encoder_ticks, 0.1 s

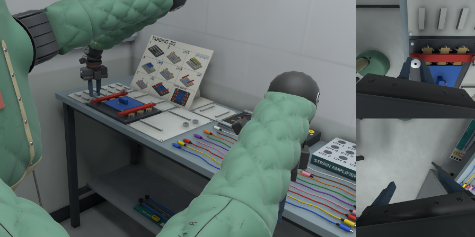R joints 82 30 -79 107 -95 98 -104, 721 -7 1072, 0 0 -100, 0 100 0, 110. L joints 111 54 104 105 -94 -57 158, -19 911 888, 0 0 -100, 72 70 0, 23. Torso joints 723. Base. Camera 636 -672 1500, -15 91 -39, 98 19 5
2985,2389,1147,3260,971,3166,860,110,3313,2663,3229,3243,973,1395,3844,23,723,0,0,2048

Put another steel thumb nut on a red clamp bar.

2985,2389,1147,3260,971,3166,860,110,3310,2666,3239,3241,977,1403,3842,12,723,0,0,2048
